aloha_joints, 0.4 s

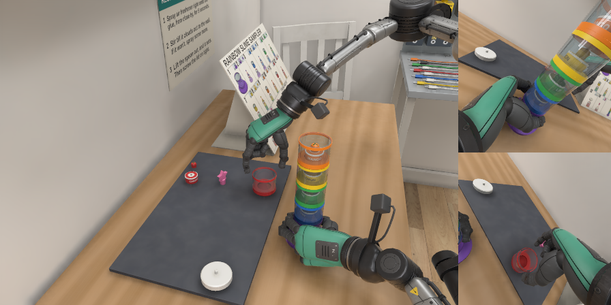R joints 121 71 -121 117 66 -46 42, 527 -247 81, 0 0 -100, 97 25 0, 45, tips 15 5 124, 15 88 126, 6 44 74, -9 40 66, -21 39 59. L joints 38 34 -68 115 -11 -31 129, 445 -115 39, 9 -93 -36, -99 -10 1, 39, tips 15 -16 124, 23 -68 125, 6 -73 125, -10 -44 55, -22 -42 51. Torso joints 194. Base. Camera 536 456 558, 9 -84 -53, -100 -7 -4
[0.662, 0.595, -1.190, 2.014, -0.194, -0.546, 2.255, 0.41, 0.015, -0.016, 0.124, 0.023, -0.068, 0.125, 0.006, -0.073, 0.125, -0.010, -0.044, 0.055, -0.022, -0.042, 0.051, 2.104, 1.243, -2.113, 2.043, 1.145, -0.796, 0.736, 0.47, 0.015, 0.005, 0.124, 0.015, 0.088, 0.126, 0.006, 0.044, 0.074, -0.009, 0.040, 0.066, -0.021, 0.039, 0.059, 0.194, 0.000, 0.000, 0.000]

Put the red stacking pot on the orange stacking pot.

[0.659, 0.595, -1.188, 2.012, -0.193, -0.540, 2.259, 0.26, 0.017, -0.051, 0.114, 0.021, -0.052, 0.120, 0.006, -0.057, 0.119, -0.010, -0.044, 0.055, -0.022, -0.042, 0.051, 2.067, 1.223, -2.121, 2.027, 1.103, -0.771, 0.756, 0.47, 0.015, 0.006, 0.124, 0.015, 0.087, 0.126, 0.006, 0.044, 0.074, -0.009, 0.040, 0.066, -0.021, 0.039, 0.059, 0.194, 0.000, 0.000, 0.000]
